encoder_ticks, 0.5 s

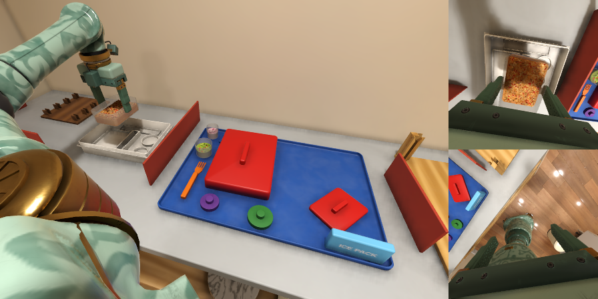R joints 138 40 -94 114 -95 119 -145, 383 -151 293, 0 0 -100, 0 -100 0, 110. L joints 111 107 -84 76 132 -131 49, 248 718 145, 2 -1 -100, 54 -84 2, 79. Torso joints 275. Base. Head 52 40. Camera 145 67 459, 48 60 -64, 78 -62 0
3620,2504,979,3347,962,3406,394,110,3308,3263,1088,2916,3550,554,2608,79,275,0,0,2048,2634,2505

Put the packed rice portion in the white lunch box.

3621,2505,978,3348,962,3406,394,110,3356,3275,1015,2787,3457,639,2478,69,275,0,0,2048,2634,2505
